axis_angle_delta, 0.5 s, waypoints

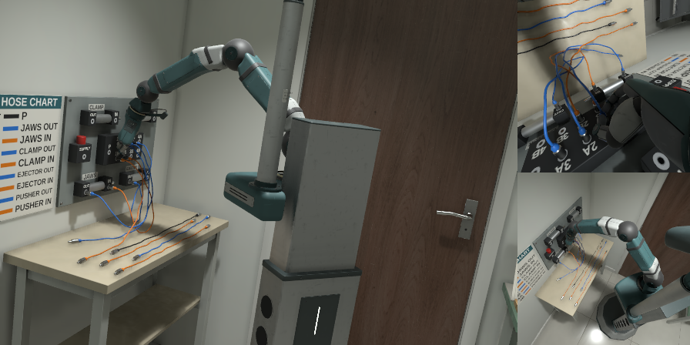R 619 365 293, 79 -9 -61, -47 54 -69, 1, tips 18 34 105, 19 57 107, 7 43 71. Base. Camera -1212 879 602, 85 -50 -18, -48 -86 15

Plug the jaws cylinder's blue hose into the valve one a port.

position: 0.3 0.4 0.2; rotation: 0.89 -0.03 0.46 0.1; thumb: 0.0 0.7 -0.3; index: 0.1 -0.7 -0.3; middle: 0.0 0.0 -0.6
base: 0.0 0.0 0.0
